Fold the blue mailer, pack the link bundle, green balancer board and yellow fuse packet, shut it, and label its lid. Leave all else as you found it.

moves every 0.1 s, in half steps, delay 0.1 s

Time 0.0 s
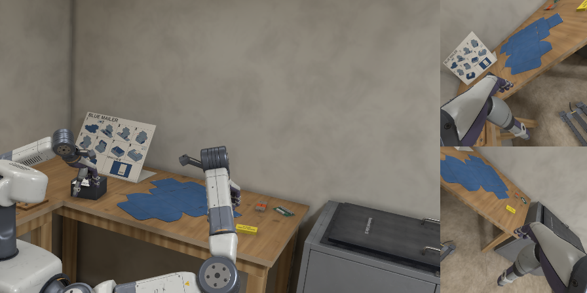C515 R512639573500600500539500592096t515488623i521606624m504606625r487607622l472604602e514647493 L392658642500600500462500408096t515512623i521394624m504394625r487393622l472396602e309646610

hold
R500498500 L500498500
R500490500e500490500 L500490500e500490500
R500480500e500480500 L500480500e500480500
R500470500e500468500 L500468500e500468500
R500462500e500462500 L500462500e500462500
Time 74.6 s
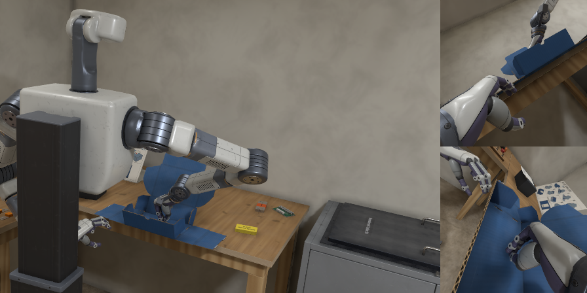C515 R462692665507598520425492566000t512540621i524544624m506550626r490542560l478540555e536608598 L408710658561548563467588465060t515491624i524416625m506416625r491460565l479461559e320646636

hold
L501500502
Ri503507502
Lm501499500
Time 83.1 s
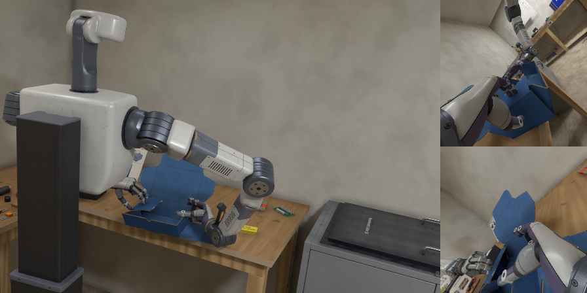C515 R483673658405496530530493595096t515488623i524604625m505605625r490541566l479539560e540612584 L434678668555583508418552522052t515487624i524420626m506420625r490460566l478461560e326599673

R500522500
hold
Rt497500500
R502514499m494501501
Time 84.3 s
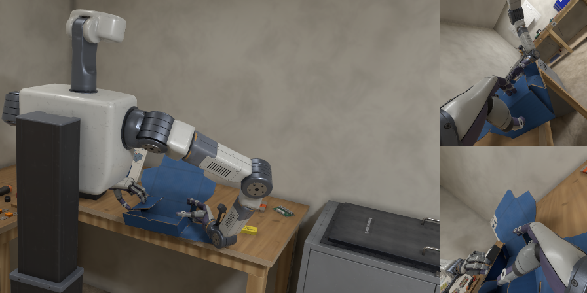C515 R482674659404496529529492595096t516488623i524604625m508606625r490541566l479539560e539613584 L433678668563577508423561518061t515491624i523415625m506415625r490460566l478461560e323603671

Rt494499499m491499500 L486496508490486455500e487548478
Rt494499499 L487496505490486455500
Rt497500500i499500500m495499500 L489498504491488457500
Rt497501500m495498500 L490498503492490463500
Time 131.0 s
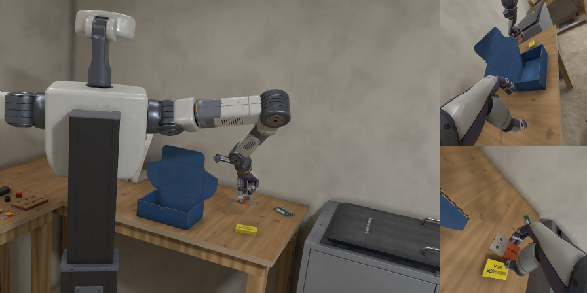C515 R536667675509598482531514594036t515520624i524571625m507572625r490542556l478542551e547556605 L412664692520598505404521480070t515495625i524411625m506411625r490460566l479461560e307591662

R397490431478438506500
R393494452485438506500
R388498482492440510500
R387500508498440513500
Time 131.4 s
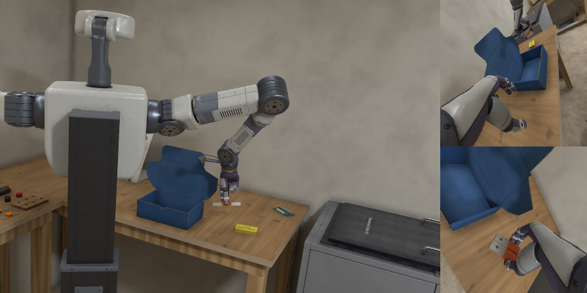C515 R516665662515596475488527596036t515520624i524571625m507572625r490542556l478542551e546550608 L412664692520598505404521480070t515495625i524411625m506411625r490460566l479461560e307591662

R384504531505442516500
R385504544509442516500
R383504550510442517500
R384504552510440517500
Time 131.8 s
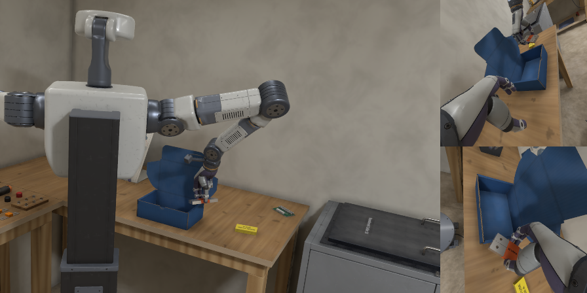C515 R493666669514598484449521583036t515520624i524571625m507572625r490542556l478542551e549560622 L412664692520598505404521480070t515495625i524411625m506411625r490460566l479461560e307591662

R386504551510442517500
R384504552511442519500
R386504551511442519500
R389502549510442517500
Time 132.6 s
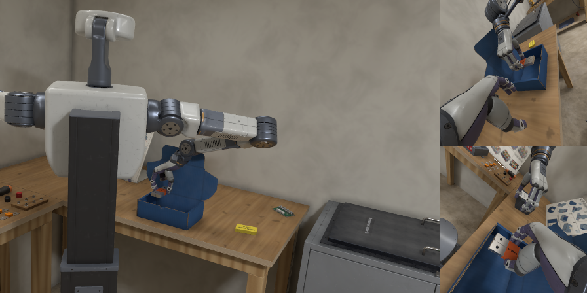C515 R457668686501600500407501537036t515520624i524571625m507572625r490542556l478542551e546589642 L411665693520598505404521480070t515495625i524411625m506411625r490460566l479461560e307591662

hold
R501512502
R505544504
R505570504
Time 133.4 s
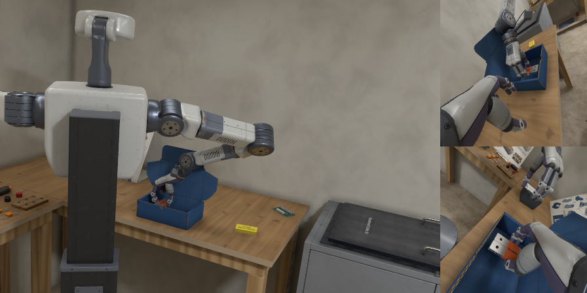C515 R459684686500600500407500538036t515520624i524571625m506571625r490543556l478542550e544597644 L412664692520598505404521480070t515495625i524411625m506411625r490460566l479461560e307591662

R500534500
R502526499t501517496i499492498m500492497
Rt500502500i500499500m500499500
Rt500498500i500502500m500502500
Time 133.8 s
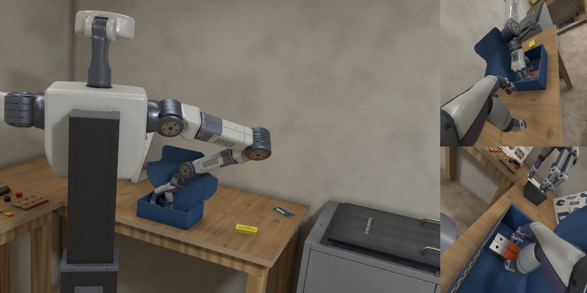C515 R459692686500600500407500538037t515520624i524571625m506572625r489543556l478542550e543601645 L412664693520598505404521480070t515495625i524411625m506411625r490460566l479461560e307591662

Rt500496500i500504500m500504500
Rt500492500i500509500m500509500r500499502l500499501
R500500500t500494500r500499504l500499503
Rt500497500i500504500m500504500l501498506
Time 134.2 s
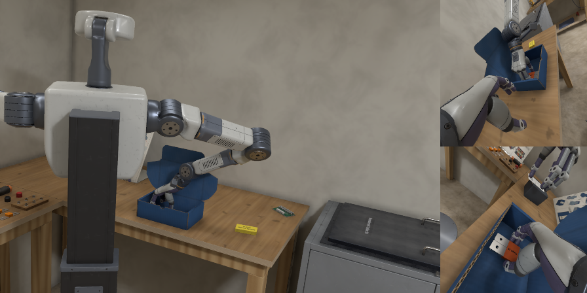C515 R459692686500600500407500538050t515514625i524579625m506578625r490542557l478541551e543601645 L412664692520598505404521480070t515495625i524411625m506411625r490460566l479461560e307591662

Rm500502500r500499506l501499504
Rt500501500r500500504
Rm500500499r500501503l500500502
Rm500499500r500500502
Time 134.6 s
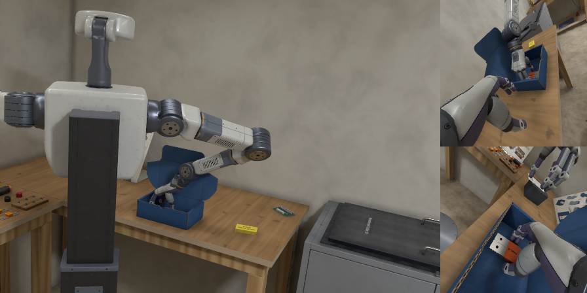C515 R459692686500600500407500538054t515512625i524581625m506581625r490541562l478540556e543601645 L412664692520598505404521480070t515495625i524411625m506411625r490460566l479461560e307591662

Rr500500502
Rl501500502
Rr500499501
hold
Rr500499501l500499501
R499498498
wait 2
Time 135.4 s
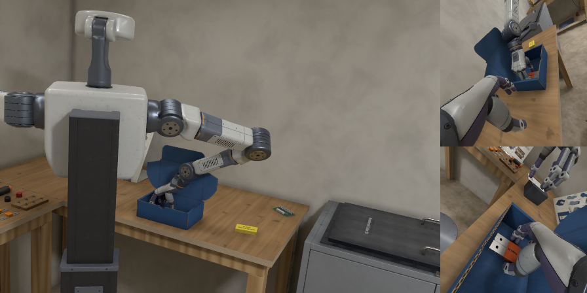C515 R459692686500600500407500538053t515513625i524581625m506580625r490540566l478539560e543601645 L412664692520598505404521480070t515495625i524411625m506411625r490460566l479461560e307591662

hold
R500456496
R499414491t500494500i500506500m500506500
R510396485499506498500t500488500i500511500m500512500
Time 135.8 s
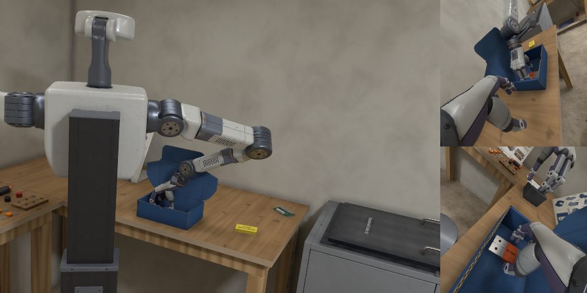C515 R459684686500600501407500538055t515512625i524582626m506581625r490540566l478539560e545596644 L412664693520598505404521480070t515495625i524411625m506411625r490460566l479461560e307591662

R524412477497512495500i500510500
R552434470494524490500
R578456459491534484500
R605476450491544480500
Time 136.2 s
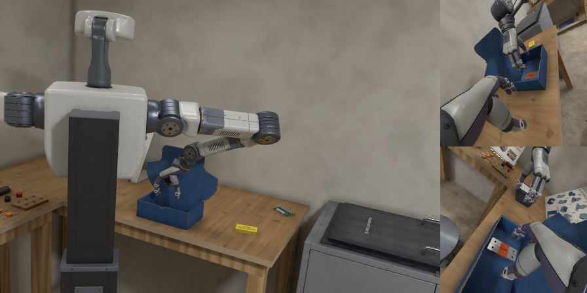C515 R468670680507600497414508551076t515501625i524592626m506592625r490540566l478539560e549579636 L411664692520598505404521480070t515495625i524411625m506411625r490460566l479461560e307591662

R618486445490548476500
R624492443488552475500e496406430
R623492444488554475500e490418432
R625494448490554476500e487428434
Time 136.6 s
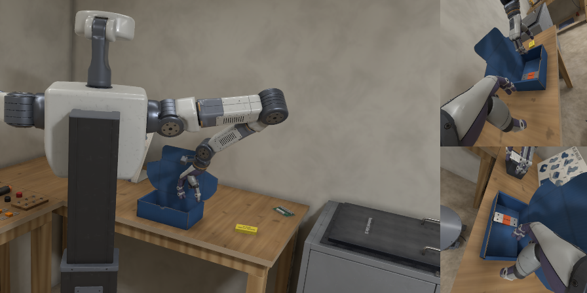C515 R492667668520597485439524576076t515501625i524592626m506592625r490540566l478539560e548559622 L411664692520598505404521480070t515495625i524411625m506411625r490460566l479461560e307592662

R625494452490554476500e483436443
R623496472493554481500e485454451
R619500493496556486500
R615502523502558492500
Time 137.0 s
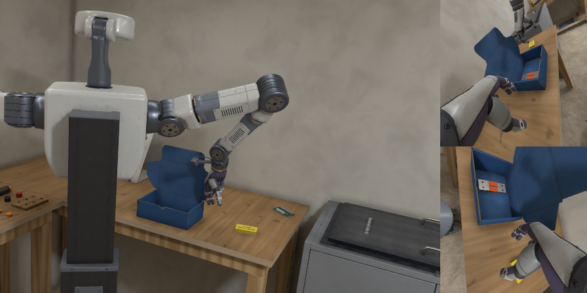C515 R517666661524593472475534591076t515501625i524592626m506592625r490540566l478539560e545549612 L411664692520598505404521480070t515495625i524411625m506411625r490460566l479461560e307591662

R611506544507558496500
R608508569512558500500
R603510585515558503500
R601512596518558503500
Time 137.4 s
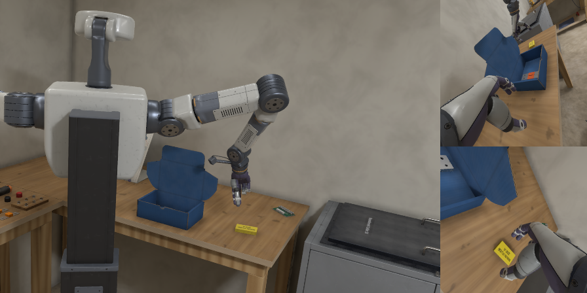C515 R536667671514594470509529595076t515501625i524592626m506592625r490540566l478539560e546550612 L412664692520598505404521480070t515495625i524411625m506411625r490460566l479461560e307591662

R601514596518556503500
R600516599519552501500
R599518597518546499500
R599520597520544498500
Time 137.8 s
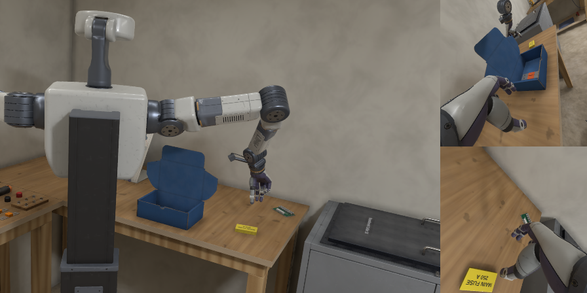C515 R558671693501598480547517587076t515501625i524592626m506592625r490540566l478539560e549562621 L412664692520598505404521480070t515495625i524411625m506411625r490460566l479461560e307591662

R599520597519542496500
R600520599519542496500
R600522599516542495500
R600522599518542494500
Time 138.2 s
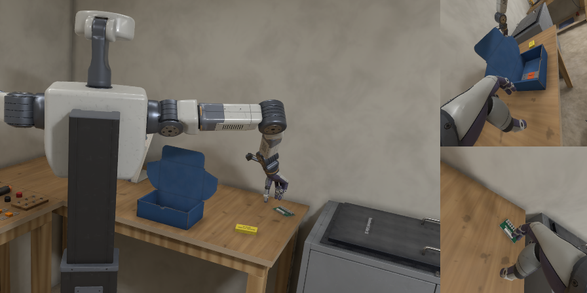C515 R578675712499600492571507570076t515501625i524592626m506592625r490540566l478539560e549576632 L412664692520598505404521480070t515495625i524411625m506411625r490460566l479461560e307591662

R590520591516538495500
R558514559511524496500
R522506526505510497500
hold
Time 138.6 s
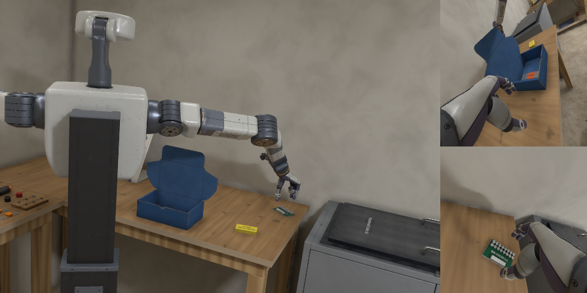C515 R590678725499600500583501556076t515501625i524592626m506592625r490540566l478539560e546588643 L412665693520598505404521480070t515495625i524411625m506411625r490460566l479461560e307591662

hold
hold
R504530502
R504558502500498500500
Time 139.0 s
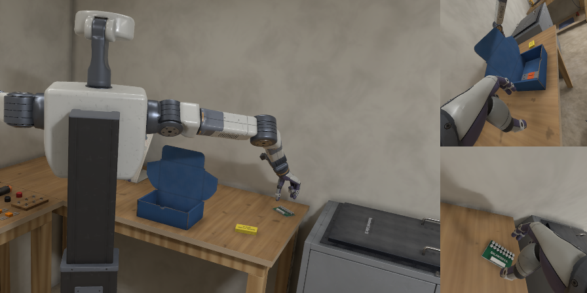C515 R591679725500600500583500556076t515501625i524592626m506592625r490540566l478539560e546589644 L411664692520598505404521480070t515495625i524411625m506411625r490460566l479461560e307591662

R502566503
R501552502
R500540500
R499530498
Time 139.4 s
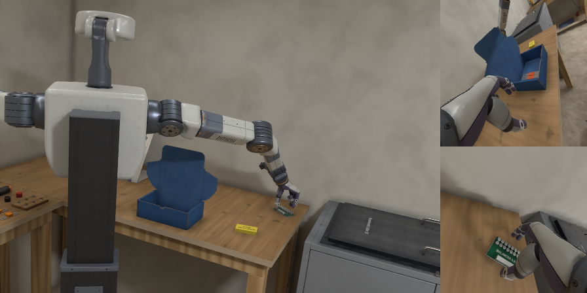C515 R591690725500600500582500557076t515501625i524592626m506592625r490540566l478539560e543596648 L412664692520598505404521480070t515495625i524411625m506411625r490460566l479461560e307591662

R500518500
hold
hold
Rt500504500i500496500m500495500
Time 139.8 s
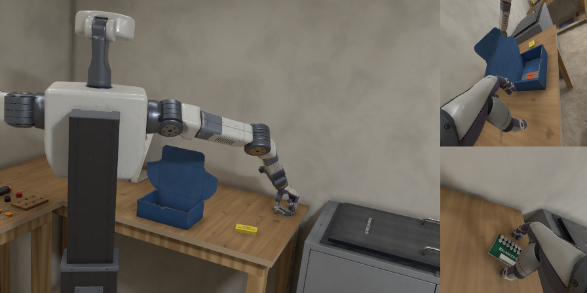C515 R591693725500600500582500557076t515501625i524592626m506592625r490540566l478539560e542598649 L412664692520598505404521480070t515495625i524411625m506411625r490460566l479461560e307591662

hold
Rt500504500i500496500m500495500
Rt500504500i500495500m500495500
Rt500504500m500495500
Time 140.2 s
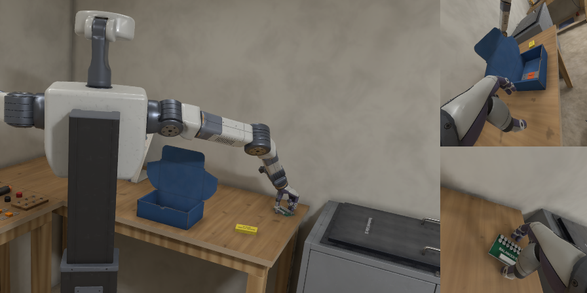C515 R591693725500600500582500557066t515505625i524587626m506586625r490540566l478539560e542598649 L412664692520598505404521480070t515495625i524411625m506411625r490460566l479461560e307591662

Rt500504500i500495500m500495500
Rt500504500i500495500m500495500
Rt500504500i500495500m500495500
Rt500504500i500495500m500495500
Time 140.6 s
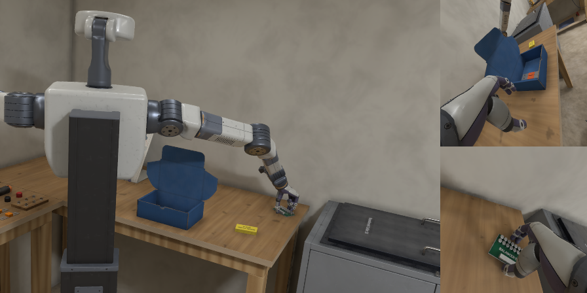C515 R591693725500600500582500557055t515510625i524580626m506579625r490540566l478539560e542598649 L412664692520598505404521480070t515495625i524411625m506411625r490460566l479461560e307591662

Rt500504500i500495500m500495500
Rt500504500i500495500m500495500
Rt500499500i500495500m500498500
Rt500501500i500499500
Rt500507499i500498499m500497499r500500499l501500499
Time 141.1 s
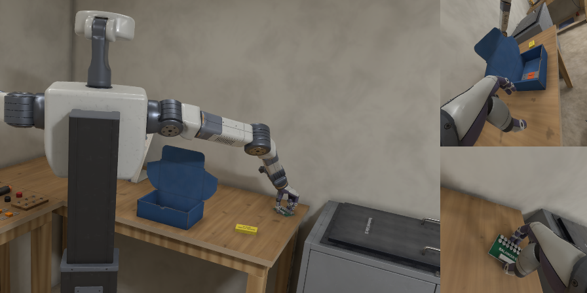C515 R591692725500600500582500557049t515511625i524575626m506575626r490540566l478539560e542598649 L412664692520598505404521480070t515495625i524411625m506411625r490460566l479461560e307591662

Rt501514498i499496499m500494498r500500497l501500497
Rt501516498i499494499m500493498
Rr500500497l501501497
Rt500515498i500492499m500492498r500500497l501501497
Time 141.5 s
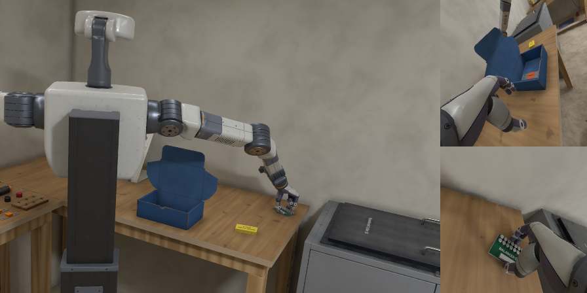C515 R591692725500600500582500557045t515514624i523575625m506574625r490540563l479539557e542597649 L411664692520598505404521480070t515495625i524411625m506411625r490460566l479461560e307591662

hold
Rr500500497l500500498
hold
Ri499493499r500501497l500500498
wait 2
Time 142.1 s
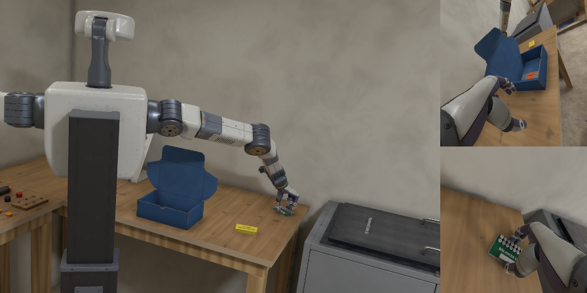C515 R591692725500600500582500557045t515514624i524574625m506574625r490541558l479540552e542597649 L411664692520598505404521480070t515495625i524411625m506411625r490460566l479461560e307591662

R500504500t501515498r500501498l500501499
hold
hold
R500476500r500502499l500501499
R496448498498498501500
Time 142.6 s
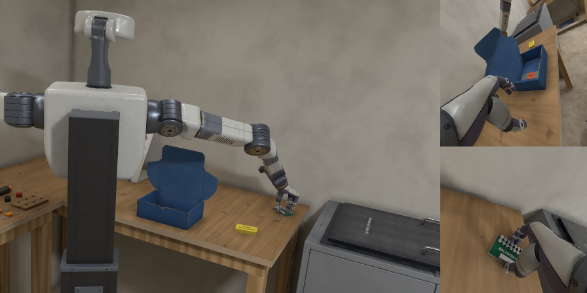C515 R591692725500600500582500557045t515514624i524574625m506574625r490542556l478541551e543597648 L411664692520598505404521480070t515495625i524411625m506411625r490460566l479461560e307592662

R487432489500494500500
R470440473500490500500
R450454455500482500500
R434464439500476500500
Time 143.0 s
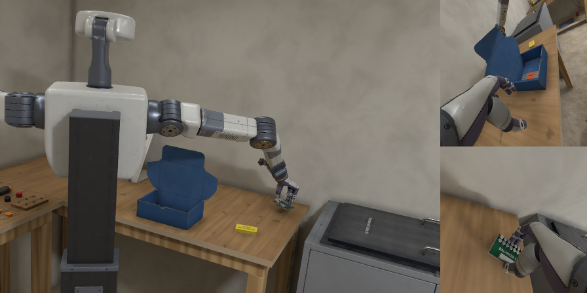C515 R587681722500600500579499561045t515514624i524574625m506574625r490543556l478542551e548585639 L412664692520598505404521480070t515495625i524411625m506411625r490460566l479461560e307591662

R422472430500472500500
R420476426499472503500e510430434
R418476427499472503500
R418476427499472503500
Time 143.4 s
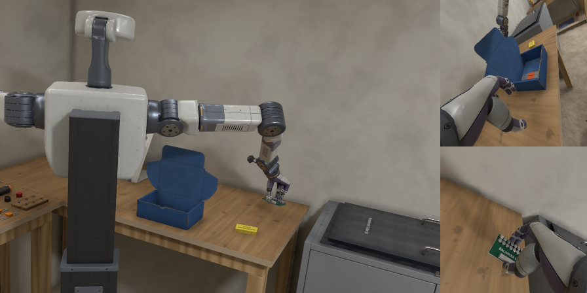C515 R572675709501600500567499575045t515514624i524574625m506574625r490543556l478542551e550570627 L412664692520598505404521480070t515495625i524411625m506411625r490460566l479461560e307591662

R417476426498470501500
R423476432500472500500
R449484456501482502500
hold
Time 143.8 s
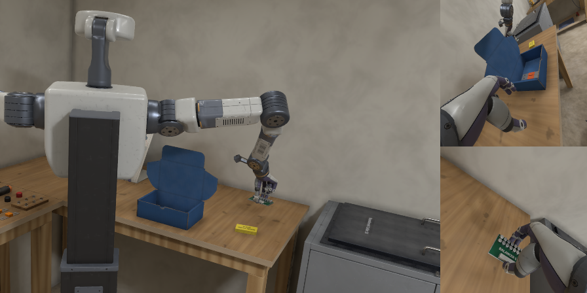C515 R556670695501600501552499586045t515514624i524574625m506574625r490543556l478542551e549562616 L412664692520598505404521480070t515495625i524411625m506411625r490460566l479461560e307591662

R497502499498498501500
hold
hold
R499498503
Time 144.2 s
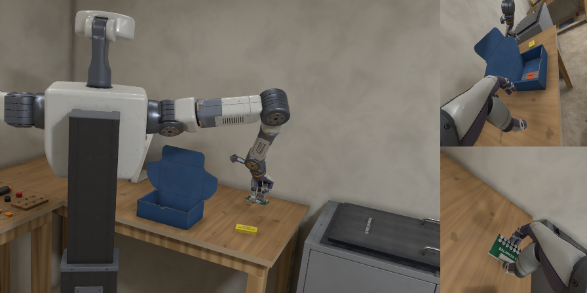C515 R555670694500600500550500587045t515514624i524574625m506574625r490543556l478542551e549562616 L412664693520598505404521480070t515495625i524411625m506411625r490460566l479461560e307591662

R496498505 L496500500 B499500498
R494500510500498500500 L493500504500498500500 B498501496
R494500517500496500500 L491500505500496500500 B498502493
R489500525500496500500 L490500506500496500500 B497502491
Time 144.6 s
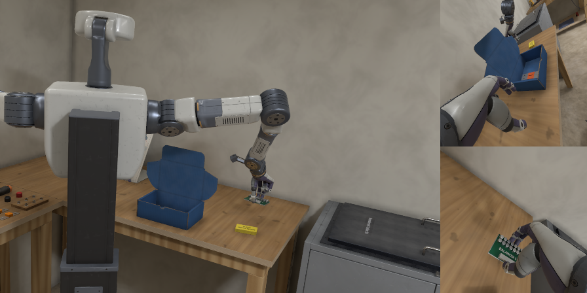C515 R555670694500600500550500587045t515514624i524574625m506574625r490543556l478542551e549562615 L411664692520598505404521479070t515495625i524411625m506411625r490460566l479461560e306591663

R486498531500496500500 L486500508500496500500 B497502489
R484500535500494500500 L484500509500494500500 B496503488
R481500543500494500500 L481500511500494500500 B495503486
R479500547500494500500 L479500512500494500500 B494503484
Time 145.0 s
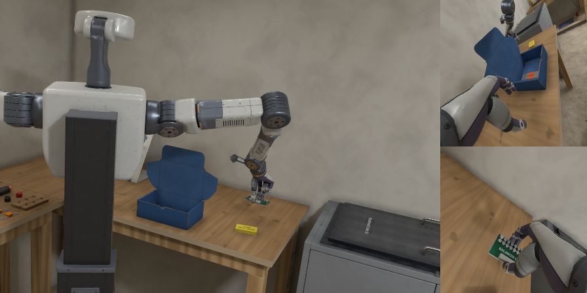C515 R555670694500600500550500587045t515514624i524574625m506574625r490543556l478542551e550564614 L412664693520598505404521479070t515495625i524411625m506411625r490460566l479461560e307591663

R475498549500492500500 L478498513500492500500 B494504482
R474498555500492500500 L476498514500492500500 B494504480
R471500561500492500500 L471500514500492500500 B493504479
R470500564502490499500 L472500516500490500500 B493504478
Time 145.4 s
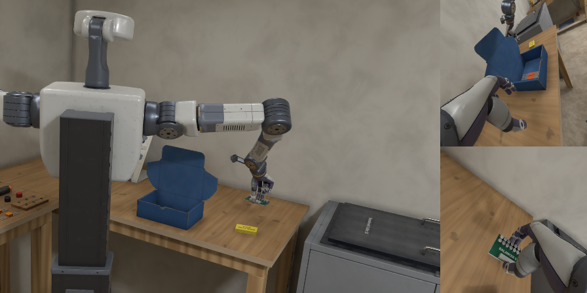C515 R555670694500600500550500586045t515514624i524574625m506574625r490543556l478542551e551570608 L412664693520598504404521480070t515495625i524411625m506411625r490460566l479461560e307591664

R468500565502490499500 L471500517500490500500 B492504477
R467498566500490500500 L468500516500490500500 B492504477
R466498569500490500500 L468500516500490500500 B491505477
R464498572500490500500 L465500520500490500500 B491505476
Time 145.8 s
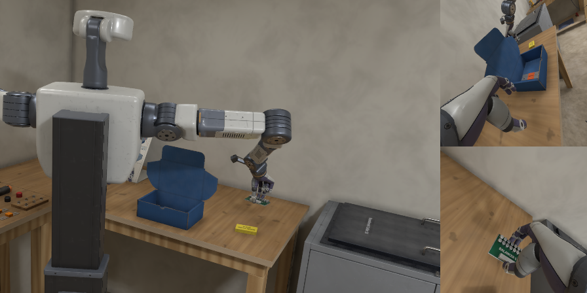C515 R556670694500600500550500586045t515514624i524574625m506574625r490543556l478542551e551578602 L412664693520598504404521480070t515495625i524411625m506411625r490460566l479461560e306591665

R464498572503490501500 L465500520500490500500 B491504475
R465500571502490499500 L465500520500490500500 B491503475
R467502570500490500500 L469500518500490500500 B491504476
R466500569500490500500 L469500518501490502500e479492487 B492504477
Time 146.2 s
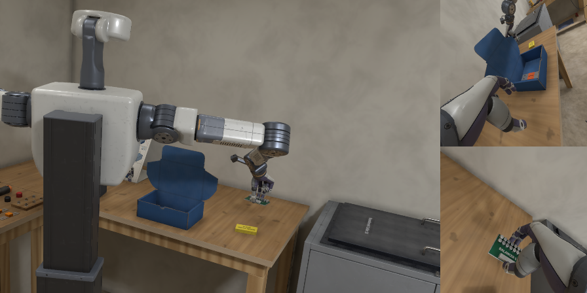C515 R556670693500600500550500586045t515514624i524574625m506574625r490543556l478542551e550587597 L412664693520598504404521480070t515495625i524411625m506411625r490460566l479461560e307590665

R465498567500490500500 L466500517500490500500e482488490 B492503478
R466498564500490500500 L467500519500490500500e481494488 B492502478
R469500562500490500500 L471500517500490500500e480500486 B492502479
R474500555502492499500 L474500515500492500500e481498488 B493503481
